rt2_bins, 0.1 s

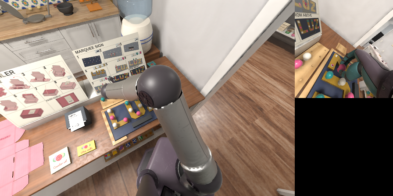R 327 407 106, 19 -13 -97, 79 -56 23, 18, tips 15 30 124, 23 62 126, 6 63 125, -10 42 56, -22 42 51. Base. Camera 2 186 718, 46 22 -86, 44 -90 0

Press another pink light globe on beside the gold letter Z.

0 133 110 129 128 128 128 246 128 128 128 128 128 128 128 128 128 128 128 128 128 128 128 128 128 128
